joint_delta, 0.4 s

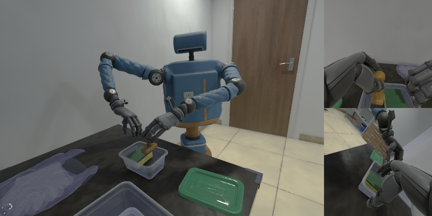R joints 1 118 -30 119 -4 17 80, 408 -412 137, 20 1 -98, 64 76 14, 82, tips 17 -3 123, 28 96 124, 6 96 124, -17 97 121. L joints 82 -14 -95 61 25 -22 104, 529 -325 171, -3 -74 -67, -88 34 -34, 26, tips 16 -22 124, 25 -66 125, 6 -64 125, -14 -58 121. Torso joints 373. Camera 1093 -287 442, -96 5 -28, 8 99 -9

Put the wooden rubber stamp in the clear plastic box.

Rt500500500i500500501m500500500r500499500 L412491540472388488510486t503481495i499513496m500506498r500500500
